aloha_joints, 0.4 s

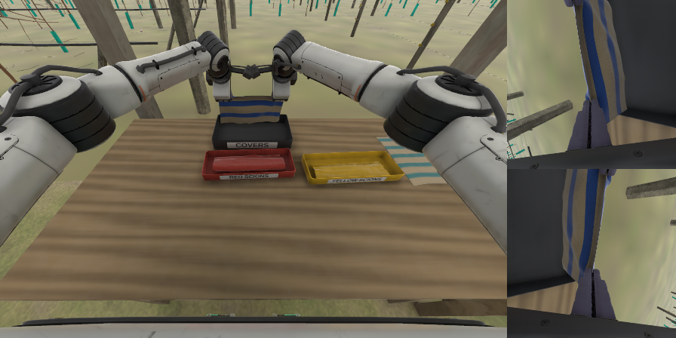R joints 93 5 -89 42 -117 59 -46, 788 -82 168, 68 1 -73, 73 0 68, 2. L joints 93 7 -90 44 63 -59 -45, 787 94 167, 68 0 -73, -73 0 -68, 2. Torso joints 355. Base. Head 0 49. Camera 148 0 471, 66 0 -75, 0 -100 0
[1.615, 0.126, -1.567, 0.774, 1.093, -1.025, -0.791, 0.01, 1.615, 0.087, -1.559, 0.731, -2.047, 1.025, -0.800, 0.02, 0.355, 0.000, 0.000, 0.000, 0.000, 0.851]

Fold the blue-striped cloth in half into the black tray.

[1.566, 0.098, -1.584, 0.712, 1.034, -0.936, -0.772, 0.00, 1.568, 0.055, -1.585, 0.662, -2.097, 0.931, -0.783, 0.00, 0.355, 0.000, 0.000, 0.000, 0.002, 0.851]
